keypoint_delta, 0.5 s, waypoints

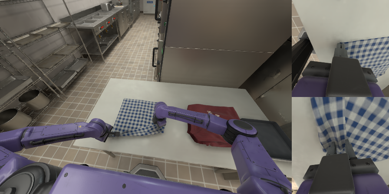R 90 677 300, 0 100 0, -37 0 93, 31. L -240 662 225, 2 98 18, 36 -17 92, 2. Base. Head 8 50. Camera 691, 0 76 64, 100 0 0

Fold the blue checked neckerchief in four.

R499503503498500507503500494 L500500501498501495502500503
